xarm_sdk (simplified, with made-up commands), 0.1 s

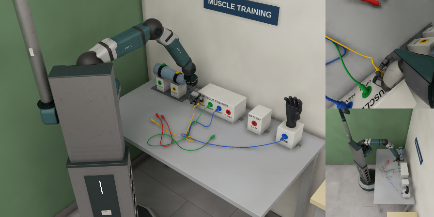R 394 -498 51, -21 -65 -73, 49 58 -65, 0, tips 19 35 106, 19 56 108, 7 45 64. Base. Camera -1363 -349 1228, 83 3 -56, 0 -100 -6
arm.set_servo_cartesian([393.7, -497.7, 51.0, -138.4, 11.4, 149.4])
arm.set_gripper_position(2)
arm.move_thumb(19.1, 35.3, 106.5)
arm.move_index(18.5, 56.3, 107.8)
arm.move_middle(6.7, 44.9, 63.6)
base.move(0.0, 0.0, 0.0)

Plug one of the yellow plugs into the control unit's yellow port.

arm.set_servo_cartesian([400.4, -503.4, 52.3, -138.5, 11.7, 149.4])
arm.set_gripper_position(1)
arm.move_thumb(21.1, 57.1, 92.4)
arm.move_index(23.5, 35.3, 91.9)
arm.move_middle(6.8, 44.9, 63.8)
